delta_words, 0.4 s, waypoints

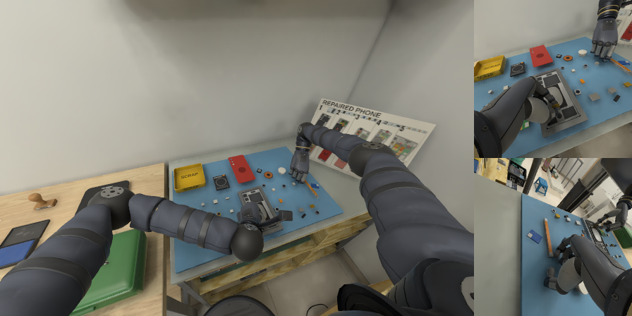R 289 572 478, 0 100 0, -25 0 -97, 12, tips 18 27 106, 18 66 107, 6 43 75, -10 40 66, -22 39 60. L 89 532 261, 45 88 15, 31 1 -95, 0, tips 15 -38 124, 16 -55 126, 6 -44 74, -10 -40 66, -22 -39 60. Base. Camera 1459, 0 68 73, 100 0 0

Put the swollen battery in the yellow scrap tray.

R down 3 tipaway 0 open 1t500500500i499500502m500500500r500500500l500500500 L up 17 away 1 tipaway 0t501487496i502514496m500500499r500500499l501500499 B500500500
